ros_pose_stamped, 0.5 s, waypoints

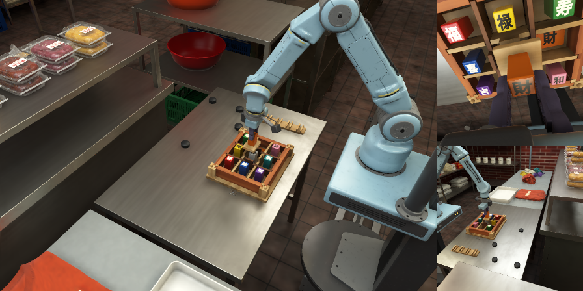R 483 144 147, 1 0 -100, -1 -100 0, 25. Camera 142 1046 938, 35 -67 -66, -88 -48 3
pose: {position: {x: 0.4827, y: 0.1436, z: 0.1474}, orientation: {x: -1.000, y: 0.004, z: -0.003, w: 0.001}}
gripper: {position: 0.0247}

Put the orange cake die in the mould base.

pose: {position: {x: 0.4715, y: 0.0796, z: 0.1346}, orientation: {x: -1.000, y: 0.004, z: -0.002, w: -0.001}}
gripper: {position: 0.0149}
